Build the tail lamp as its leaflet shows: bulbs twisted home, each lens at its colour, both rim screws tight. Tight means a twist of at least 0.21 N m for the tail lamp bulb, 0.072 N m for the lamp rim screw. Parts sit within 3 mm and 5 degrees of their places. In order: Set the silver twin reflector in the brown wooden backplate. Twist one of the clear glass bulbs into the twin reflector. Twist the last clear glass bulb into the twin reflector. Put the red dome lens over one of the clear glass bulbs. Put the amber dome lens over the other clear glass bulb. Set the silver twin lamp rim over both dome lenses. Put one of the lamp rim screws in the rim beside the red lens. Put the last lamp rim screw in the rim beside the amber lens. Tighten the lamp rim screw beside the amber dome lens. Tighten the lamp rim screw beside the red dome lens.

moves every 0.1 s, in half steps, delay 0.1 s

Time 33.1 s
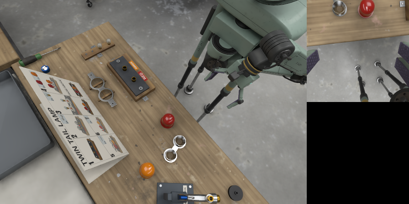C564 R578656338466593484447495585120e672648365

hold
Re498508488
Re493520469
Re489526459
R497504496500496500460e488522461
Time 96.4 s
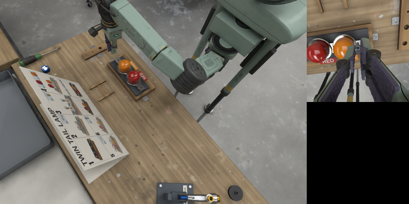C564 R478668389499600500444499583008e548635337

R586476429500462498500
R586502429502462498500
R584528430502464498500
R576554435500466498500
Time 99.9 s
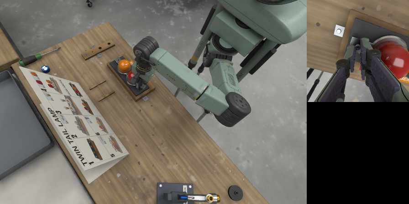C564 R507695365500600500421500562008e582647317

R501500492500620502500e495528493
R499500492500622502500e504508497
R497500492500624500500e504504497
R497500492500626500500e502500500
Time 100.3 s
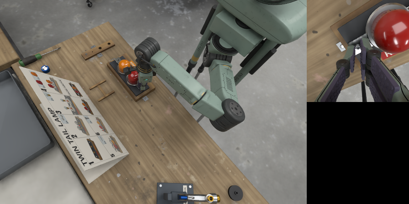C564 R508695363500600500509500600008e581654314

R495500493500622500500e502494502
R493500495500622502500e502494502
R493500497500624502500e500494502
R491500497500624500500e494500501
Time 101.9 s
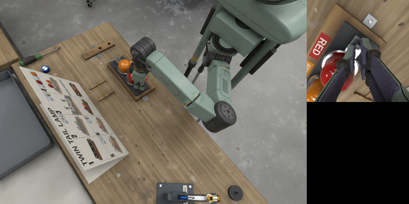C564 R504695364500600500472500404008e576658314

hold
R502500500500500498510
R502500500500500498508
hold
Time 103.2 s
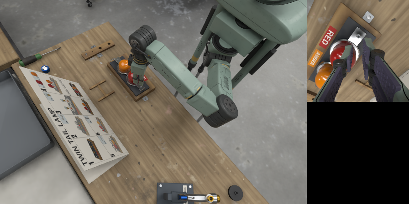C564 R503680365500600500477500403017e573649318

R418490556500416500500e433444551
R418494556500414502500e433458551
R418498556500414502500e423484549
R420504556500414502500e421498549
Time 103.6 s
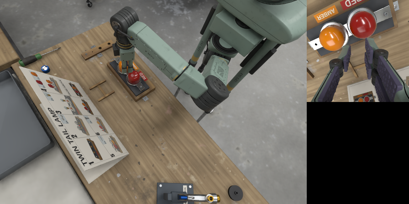C564 R486675376501600500534500406024e559637328

R418512558500412502500e417510550
R416516558498412502500e422506555
R418522556500414502500e429502560
R418526556500414502500e429518560
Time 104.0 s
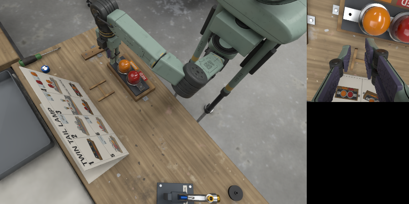C564 R469677388501600500583499444024e542637340

R416534556500412502500e427528563
R418542556498414502500
R420544556498414502500
R420544556498414502500
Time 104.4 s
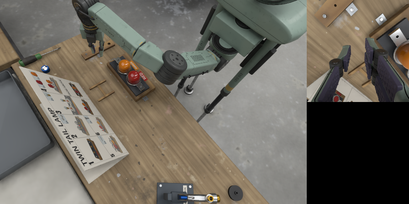C564 R450684401501600500599499512024e524642358

R424548553500420502500
R434550545500432502500
R458550529498456502500
R480544513498480502500
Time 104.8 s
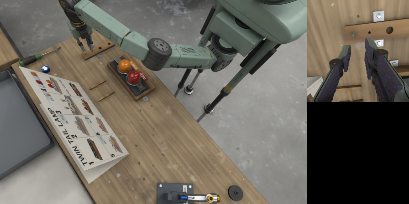C564 R437692411501600501582499557024e516646371

R494528501
hold
R500502500500500502500
hold
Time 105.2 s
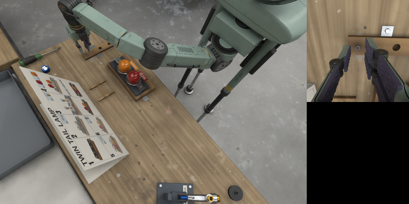C564 R434698413500600500576500564024e515649373

hold
R498508500500500500492
R498518500
R498530500
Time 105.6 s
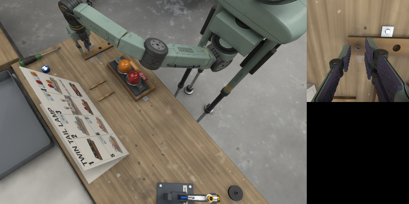C564 R434699413499600500576500565019e514650372

R498534500
R500526500
hold
R500500500
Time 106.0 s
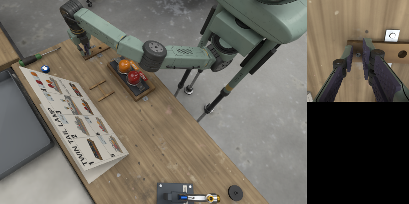C564 R434705413500600500576500565016e514652371

hold
hold
R502500500
hold
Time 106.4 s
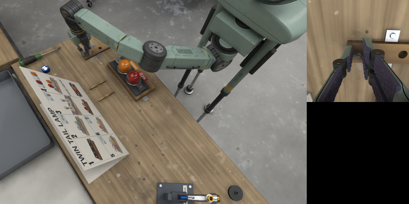C564 R434705413500600500576500565016e514652371

hold
hold
R500500500500500498484
hold
R500500500
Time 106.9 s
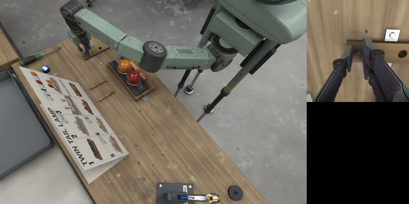C564 R434705413500600500576500565014e514652371

hold
hold
hold
hold
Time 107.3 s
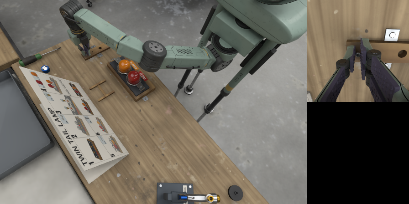C564 R434705413500600500576500565008e514652372

hold
R500474500
R502444500500498500500
R510414496500486502500
R519402493500468500500
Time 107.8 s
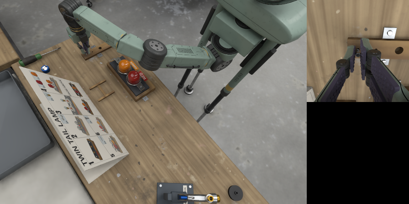C564 R434697413500600500575500566008e515647373

R533424489500442500500
R542460485500422500500
R550484482502412498500e532476450
R552490481502410498500e530490446
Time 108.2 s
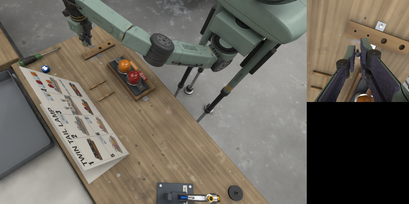C564 R440684411499600500546501589008e520640370

R552492483502412498500e528500447
R552494483500410498500e526506449
R552494481500410498500e527504453
R552492481500410498500e527504455
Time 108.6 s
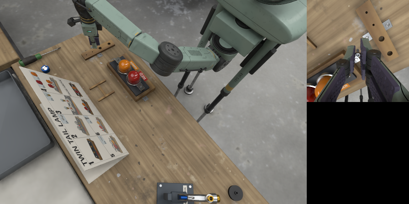C564 R451682407499600500483500599008e526639358

R550492484502412500500e528502459
R548494484502412500500e532494462
R550494482502412498500e531498465
R552492481500410498500e535490468
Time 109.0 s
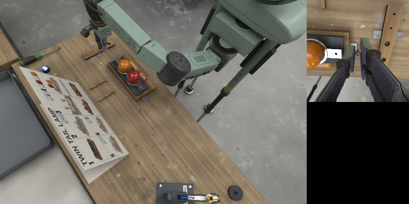C564 R462681403499600500427499568008e533639349

R550492482500410498500e531500467
R548496484500412498500e531500469
R542520487502424498500
R535544488502440498500
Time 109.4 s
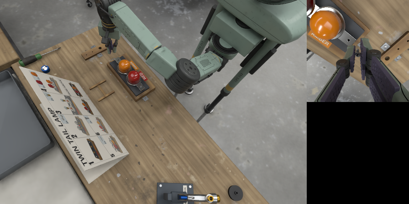C564 R472679399499600500401499510008e540638342

R519552493500466500500
R508546497500486500500
R500526500
R500508500
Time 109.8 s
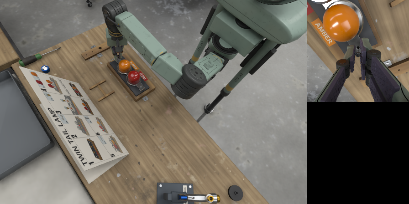C564 R477689398499600500402499482008e544639337

hold
R500500500
hold
R498504502
R499508504
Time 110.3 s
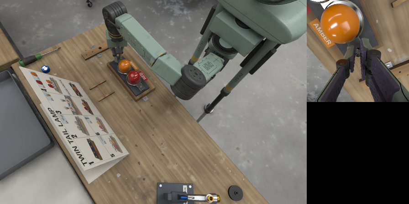C564 R477690398499600500402499481008e544639337

R499510504
R500508502
R500506500
R500506500
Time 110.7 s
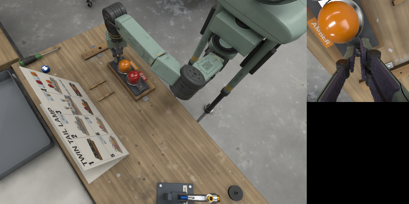C564 R477691399499600500402499482008e543640337

R500506500
R500506498
R500506498
R500506498
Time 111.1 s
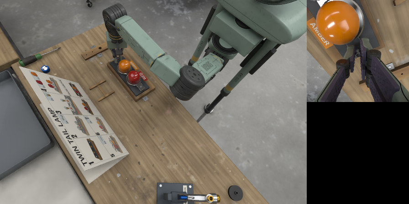C564 R477693398499600500402499482008e543640337

R500508498
R500508498
R500506500
R500504500
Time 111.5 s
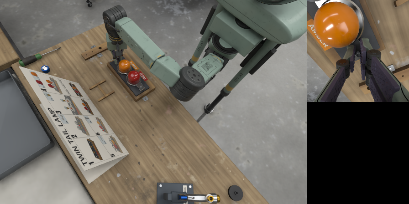C564 R477694398499600500402499482008e543641337

hold
hold
R498502500500550498500
R494502501500600498500e481540495
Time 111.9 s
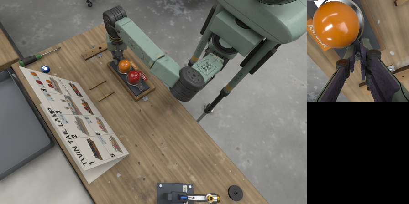C564 R477695398499600500401499484008e543642336

R494502501500624500500
R494502503500622500500
R495502505500624500500
R497502505500624500500
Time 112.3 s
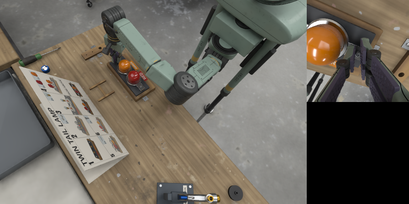C564 R476695398500600500418500557008e539649336

R497502507500624500500e488518502
R499502506500622500500e494508501
R501502506502622500500
R501502506502626500500e498498502
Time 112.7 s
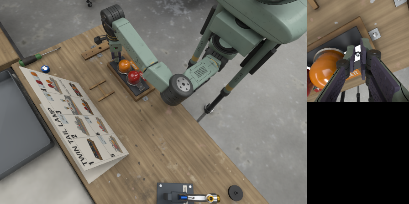C564 R475695400500600500505500600008e536654336

R503502506500622500500
R505502505500624500500e500496502
R507502503500622500500e502498500
R507502503500622500500
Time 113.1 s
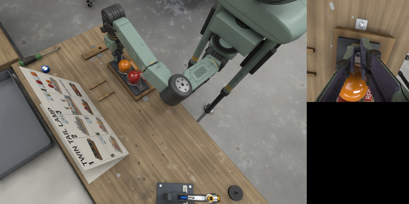C564 R476695401500600500581500558008e536653337

R506502501500622500500e504498497
R508502499500624498500
R508502499500624500500e506494497
R508502497500624500500e506496497
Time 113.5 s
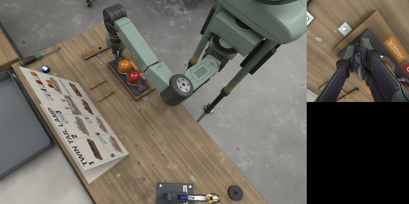C564 R477695401500600500596500473008e537653336

R505502495500624500500e506496497
R505502495498614498510e504498497
R503502495498572500506
R502500498500528500500
